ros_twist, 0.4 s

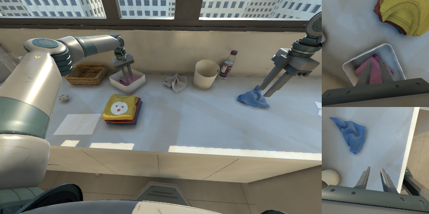R 578 -441 203, 0 0 -100, -100 0 0, 40. L 804 310 69, 6 -6 -100, -67 74 -9, 29. Base. Head 6 48. Camera 135 7 526, 67 7 -74, 10 -99 0

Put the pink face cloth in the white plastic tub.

right_twist: {linear: {x: 0.000, y: 0.001, z: 0.001}, angular: {x: 0.00, y: 0.00, z: 0.00}}
right_gripper: {position: 0.040}
left_twist: {linear: {x: 0.000, y: -0.004, z: -0.071}, angular: {x: -0.11, y: -0.08, z: 0.05}}
left_gripper: {position: 0.026}
cmd_vel: {linear: {x: 0.000, y: 0.000}, angular: {z: 0.000}}
head: {pan: 0.00, tilt: 0.00}
